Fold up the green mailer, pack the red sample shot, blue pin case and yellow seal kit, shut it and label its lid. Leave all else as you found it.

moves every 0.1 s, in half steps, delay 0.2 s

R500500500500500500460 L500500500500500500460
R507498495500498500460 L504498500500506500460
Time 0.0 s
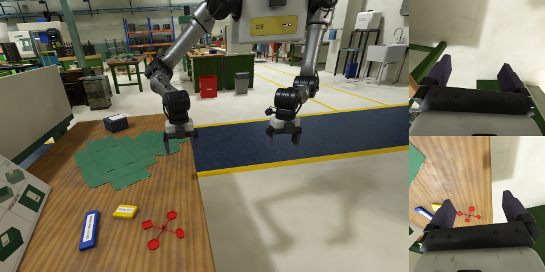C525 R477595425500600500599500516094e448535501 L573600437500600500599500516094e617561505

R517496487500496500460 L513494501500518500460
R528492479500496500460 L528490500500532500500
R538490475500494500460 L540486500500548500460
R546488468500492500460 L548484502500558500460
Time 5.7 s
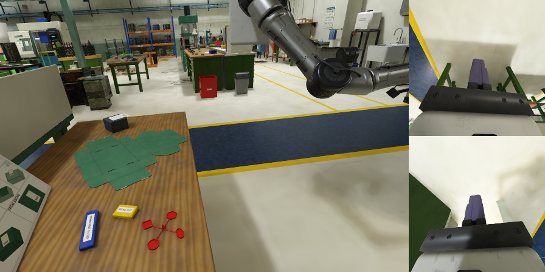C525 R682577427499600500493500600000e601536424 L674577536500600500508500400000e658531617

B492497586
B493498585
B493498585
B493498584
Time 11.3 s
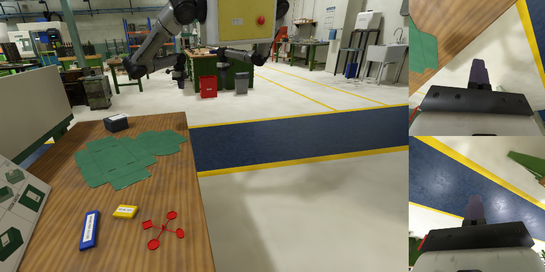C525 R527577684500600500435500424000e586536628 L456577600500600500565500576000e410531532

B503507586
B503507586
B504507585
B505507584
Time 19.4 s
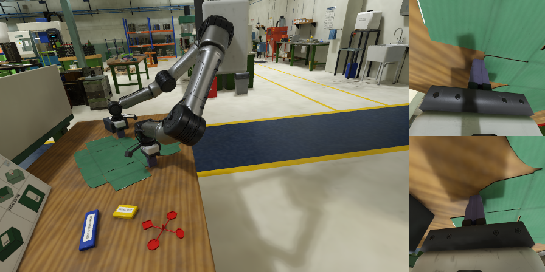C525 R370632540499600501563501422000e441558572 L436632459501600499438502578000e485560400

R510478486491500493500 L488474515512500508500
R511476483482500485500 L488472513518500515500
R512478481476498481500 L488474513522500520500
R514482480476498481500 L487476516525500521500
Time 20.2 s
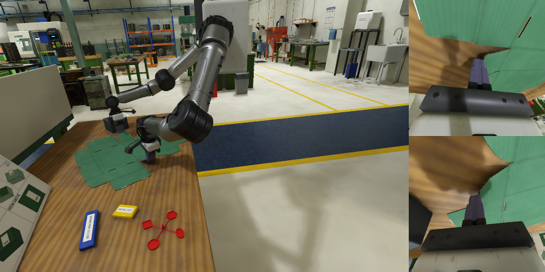C525 R372623539514597482561477424000e439557575 L434624461486597518439477576000e490555394

R526490471488500490500 L477488530512498508500
R527478469 L474480533506500504500
R532478460500500500500 L465480543500500500500
R540486453505500502500 L460486549495500498500
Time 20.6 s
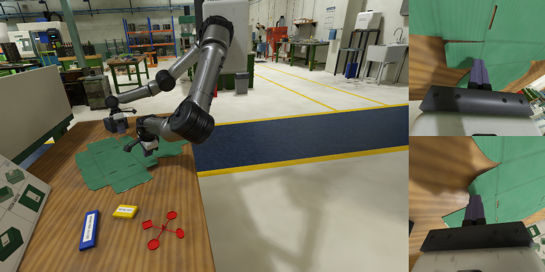C525 R377621532523593471559463428000e440557574 L429621468478593528441464572000e491556394

R541502451508500505500 L459498549492500495500
R538514454509500507500 L463514544490500491500
R532526460510500509500 L468526540490500491500
R527534469510500509500 L474534533488500492500
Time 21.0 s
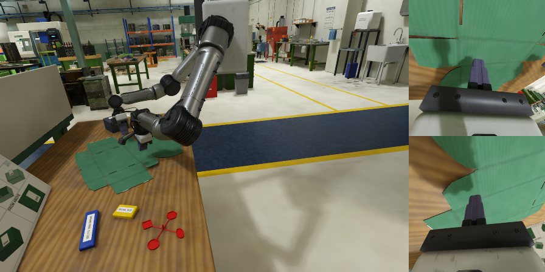C525 R386620522520595476560469426000e446565573 L420620478480595525441469574000e482561402

R520536478509500507500 L483536523491500493500
R512534485508500505500 L490532512493500494500
R505522492506500504500 L494522507494500496500
R503510497503500503500 L496510501495500498500
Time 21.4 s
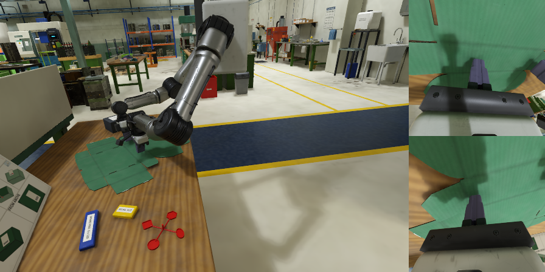C525 R391627515514598483561478424000e451568569 L416627484487598518439478576000e474567414

R500504500 L499504503
hold
hold
hold
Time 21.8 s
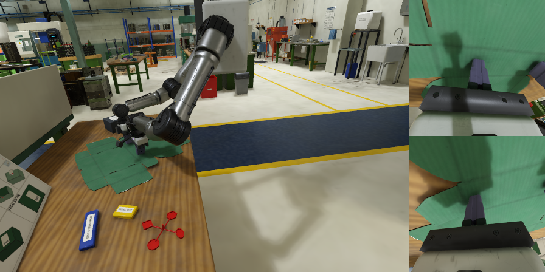C525 R391629515512598485562481424000e451568568 L415629485488598515439481577000e472568416

hold
R500490500501500502500e497498510 L512488485499500498500
R502478499503502503500 L522476468497500497500
R495470504506502504500 L535470451494502496500e528480455
R484470519508502505500 L547470438492502495500
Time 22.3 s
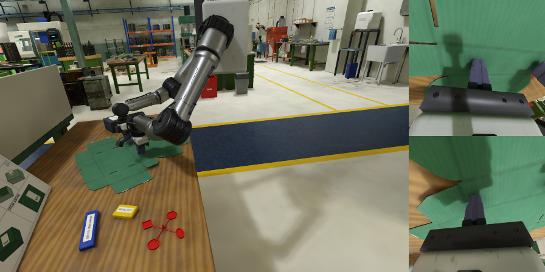C525 R391627515511598486562482423000e451568568 L417627483489598514439482577000e473567415

R460478549509500507500 L558478425491500493500
R442488573512500508500 L564488419488500490500
R434494582512500510500 L564494419487500488500
R438498576512500510500 L560500425488500490500
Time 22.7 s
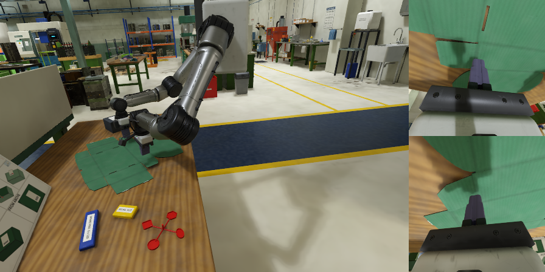C525 R385622522506599492562490422000e449567572 L428622468493599508438490578000e480561404

R452516560509500507500 L548518440
R468536540 L534538460497500497500
R486544520503500501500 L518546480
R498540505 L503540497
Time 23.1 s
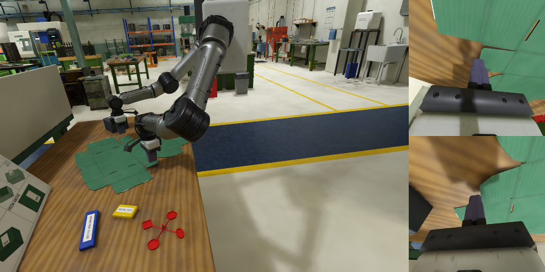C525 R373624537501600499562499422000e443562577 L439624453499600501438499579000e488553393

R505528492 L494528507
R511514483 L488514515
R515506482 L484504519
R515502482 L484500519
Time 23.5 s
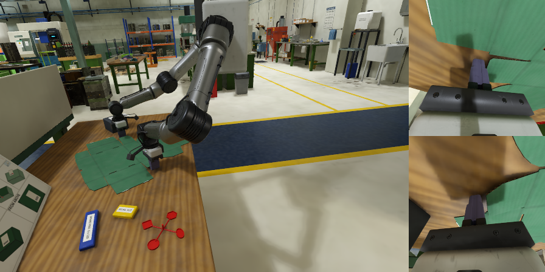C525 R373631537500600500562500422000e442560572 L440631453500600500438499579000e490556394

R512500487 L488500515500500500500
R510502488
hold
hold
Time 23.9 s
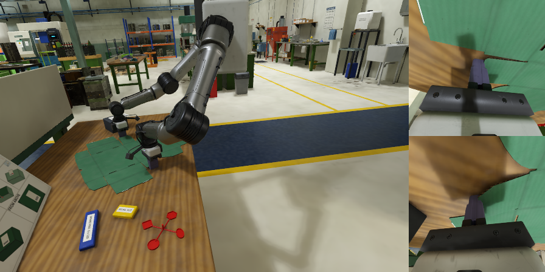C525 R375631535499600501562501421000e444561572 L438632454501600499438502579000e488557397

R508496488 L490492512
R510488488 L490484514
R510484488492500495500 L490478514509500507500
R510484488485500488500 L492478512515500512500
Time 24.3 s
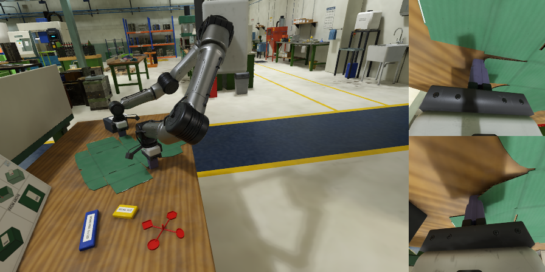C525 R375630535499600501562501421000e444562573 L438631455501600499438502579000e487557397

R512484485481500484500 L490478512521500516500
R512486485479500482500 L488480515524500519500
R512488485477500483500 L489484517524500519500
R513488484477500483500 L487486517522500520500
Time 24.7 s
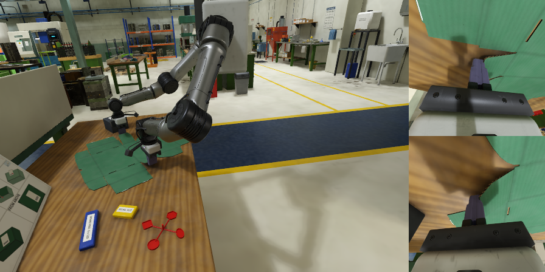C525 R376626534508599491561488422000e443561574 L437626456493599509439488578000e490555394

R518488480479500482500 L485486523521500518500
R521490475481500484500 L482486526521500516500
R524486472488498490500 L478482532514500510500
R528482466494500496500 L476480532506500504500
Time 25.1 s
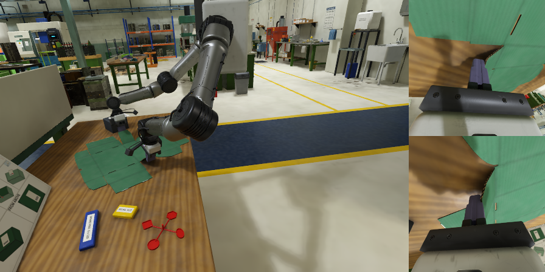C525 R378623531520595475558468425000e442560574 L434623459480595525441468575000e494552390

R535484457500500500500 L468480540500500500500
R541490451506500504500 L462486548494500496500
R545504447508500505500 L461500551491500493500
R540516453509500507500 L462516548491500493500
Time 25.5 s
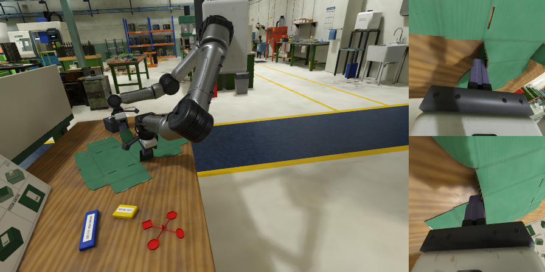C525 R384619523522594472558465427000e445563574 L428619467478593528442464573000e491554393

R532526460510500509500 L467528542491500493500
R526534467510500509500 L474534533488500492500
R519536476509500507500 L482536521491500493500
R513532484508500505500 L488532515493500494500
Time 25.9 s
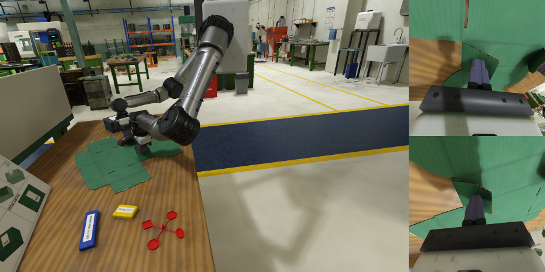C525 R392623513516597479560474424000e451568570 L420623477484596521440473576000e480562404

R508522493 L496522506494500496500
R503512497503500503500 L499512503495500498500
R500506500
hold
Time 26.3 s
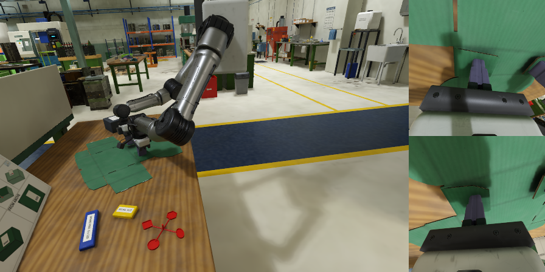C525 R395629510512598484561480423000e453569566 L418629480488598516439480577000e476566411

hold
hold
R494480507 L504480494500500500540
R488460515 L510456488499500498500
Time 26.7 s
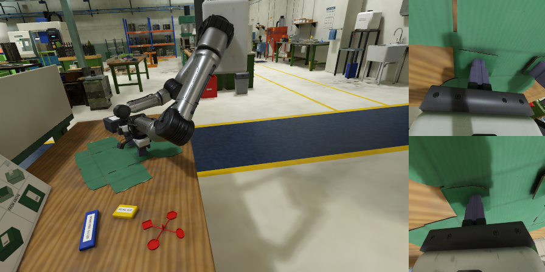C525 R395629510512598485561481423000e453569566 L418629480488598515439481577000e475566412

R481438524503500501500 L515432477
R478424532e480490537 L518418474497500497500
R488428536503502501500e486494543 L522428473488500492500
R504446545503506501500 L521452475482500485500
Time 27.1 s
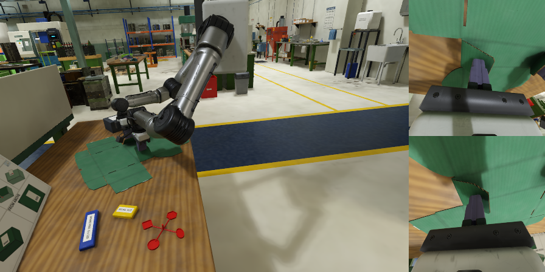C525 R392619514511598486561482423000e452569569 L421618477489598514439482577000e476562407

R531468561503510501500 L518490480482500485500
R555484574504514500500 L514524486484500487500
R566492580506516500500 L509550497
R566492582507516502500 L501560502
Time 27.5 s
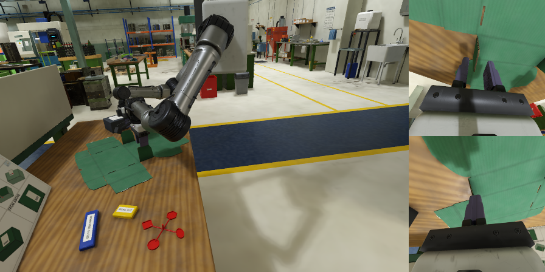C525 R395608525509599487557485419000e452571580 L425611471498600502438497578037e474558404

R566492582505516502500 L498556501
R566490582505516502500e548510595 L500544500
R567490584507518502500e530488617 L500526500
R565490585506518500500e525470625 L499512503
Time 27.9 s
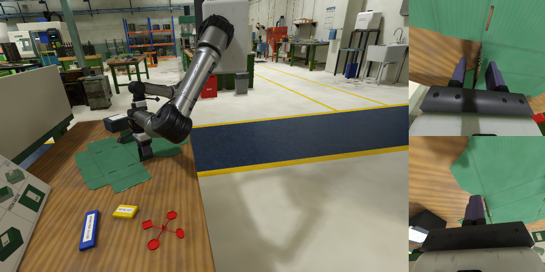C525 R409605543505599490547489412000e465579597 L425623471500600500438500579040e474561407

R566490582504516500500e527462620
R567490584504516500500e542468604
R569492583504516500500e560476587
R568492581506516500500
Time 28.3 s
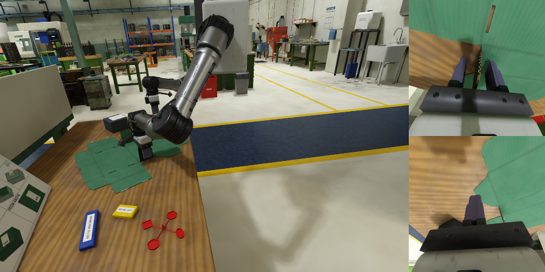C525 R424603561502600495535494407000e472574623 L425625471500600500438500579040e475562408

R564490581506518500500
R560490576504516500500
R547492559503512501500
R532496540503508501500
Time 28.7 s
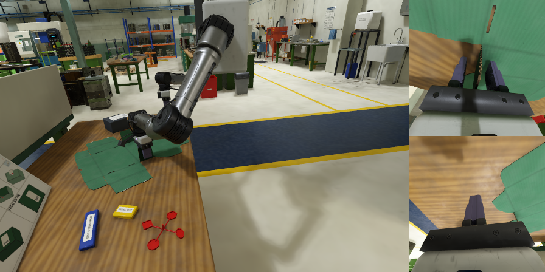C525 R438600578501600498523498403000e486568641 L425625471500600500438500579040e475562408

R516498520503504501500
R507500508
R503500503
R501500502
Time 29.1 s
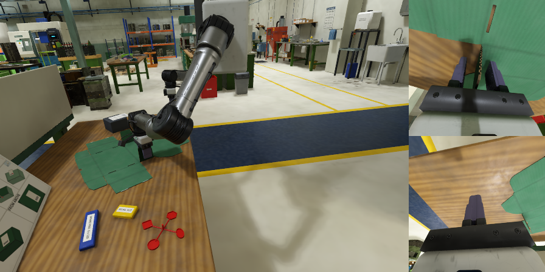C525 R445599586500600500518500402000e495562650 L425625471500600500438500579040e475562408

hold
hold
L500500500500500500460
hold
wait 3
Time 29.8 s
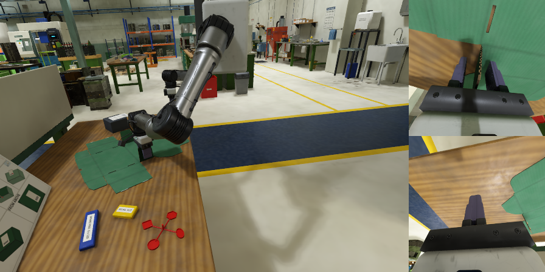C525 R445599586500600500518500402000e495562650 L425625471500600500438500579040e475562408

hold
hold
hold
hold
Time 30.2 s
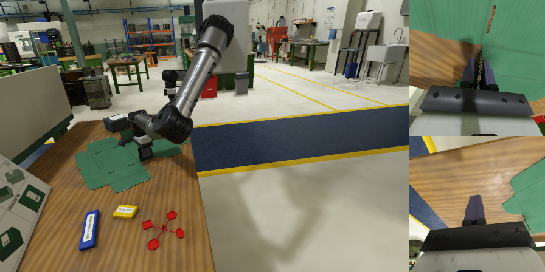C525 R445599586500600500518500402000e495562650 L425625471500600500438500579011e475562408

hold
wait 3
L510500498500490500500
L523500498500478500500
L532500501499468498500
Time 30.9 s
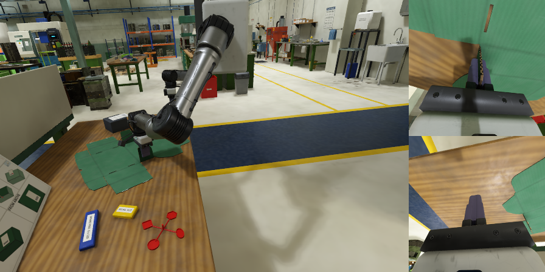C525 R445599586500600500518500402000e495562650 L425625471500600500438500579003e475562408

L535500508499464498500
L533500515500464500500e528522507
L529500521500464500500
L525500527500462500500
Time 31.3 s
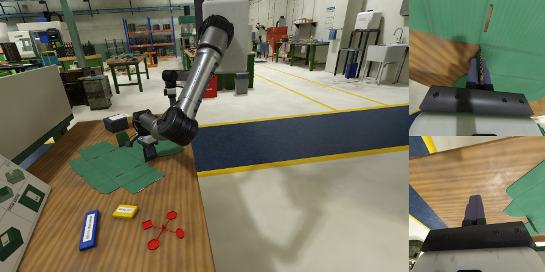C525 R445599586500600500518500402000e495562650 L432625472500600500422500563003e479564407

L519500534500462500500
L516500537500464500500
L512500538500464500500
L508500540500464500500
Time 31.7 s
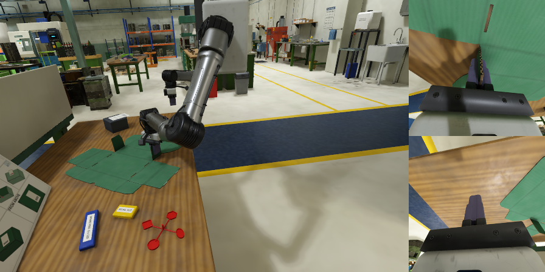C525 R445599586500600500518500402000e495562650 L437625477500600500408500538003e484570411

L504500541500464500500
L503500542500462500500
L499500543500462500500
L496500546500464500500
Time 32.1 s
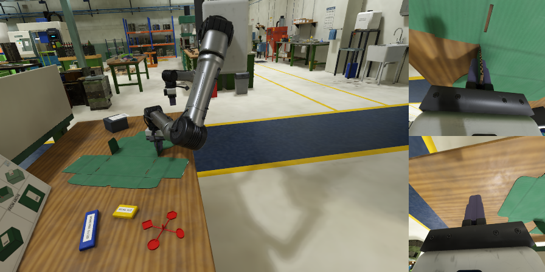C525 R445599586500600500518500402000e495562650 L439625486500600500401500511003e485576419

L492500548500464500500
L487500545500464500500
L485500546500464500500
L482500545500462500500
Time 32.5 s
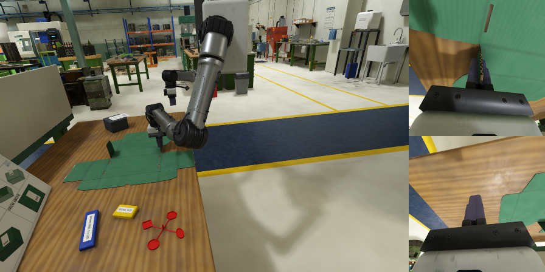C525 R445599586500600500518500402000e495562650 L438625496500600500402500482003e486582430

L478500544501462502500
L476500545501464502500
L475500543500464500500
L473500542500462500500
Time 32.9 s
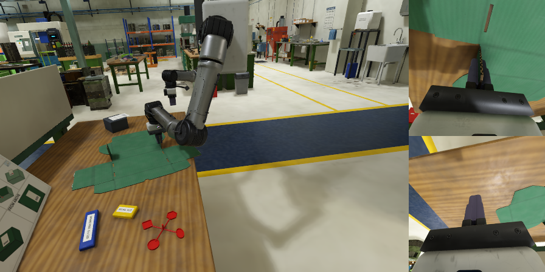C525 R445599586500600500518500402000e495562650 L435625506500600500411500455003e485586442

L470500539500462500500
L467500538500462500500
L466500536500464500500
L466500534501464502500
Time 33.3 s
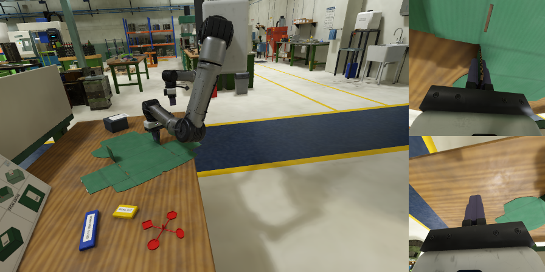C525 R445599586500600500518500402000e495562650 L429625515500600500428500431003e483587455

L465500532501462502500
L462500529500462500500
L461500527500464500500
L461500523500464500500
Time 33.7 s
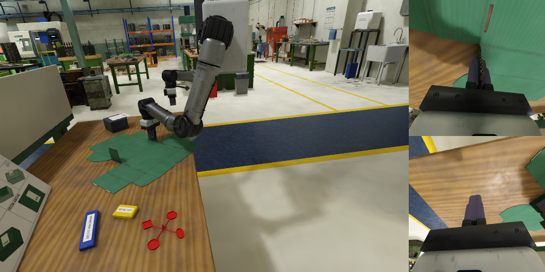C525 R445599586500600500518500402000e495562650 L421625523500600500450500413003e480587466

L463500520500462500500
L462500518500462500500
L461500516500464500500
L462500512501464502500
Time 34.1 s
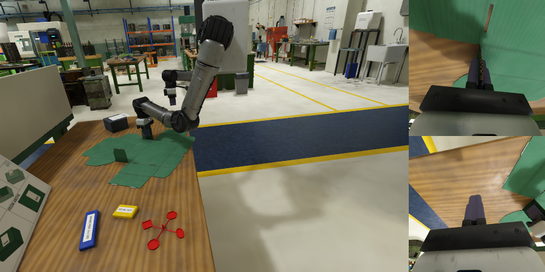C525 R445599586500600500518500402000e495562650 L412625528501600500477500403003e475584477

L465502509501464502500
L470500505500468500500
L475500503500476500500
L486500503500486500500
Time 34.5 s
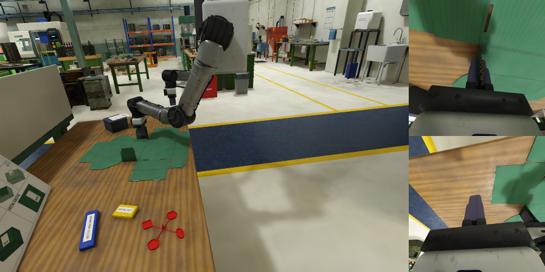C525 R445599586500600500518500402000e495562650 L404625531500600500505500400003e471581484

L494500500500494500500
hold
hold
L500500500500500500512
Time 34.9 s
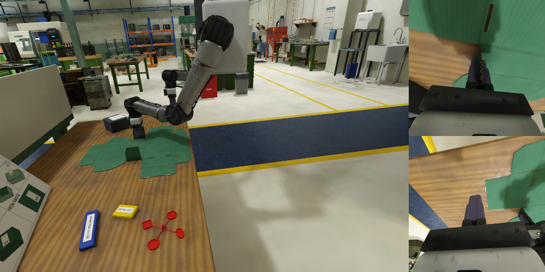C525 R445599586500600500518500402000e495562650 L401625532500600500517500402003e469579487

L500498500
hold
L500496500
L500480500499500503500
L502458499500500504500
L506438498500500504500
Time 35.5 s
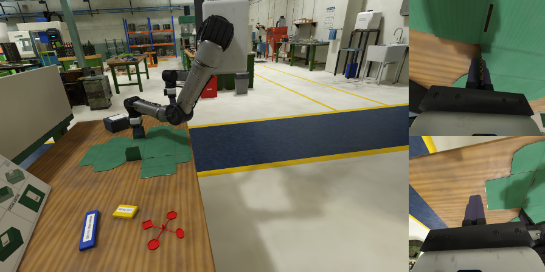C525 R445599586500600500518500402000e495562650 L401624532500600500517500402003e469579487

L510428492498500507500
L527446475498502507500
L551472458498500505500
L573494439498500505500
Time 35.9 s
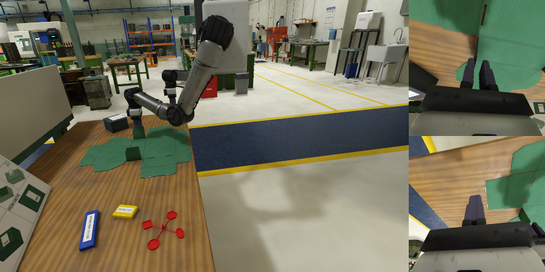C525 R445599586500600500518500402000e495562650 L402610530495600500517501401015e470580485

L585504430498500505500
L591508424
R501502497 L591508422499500503500
R506510487 L588510421499500503500
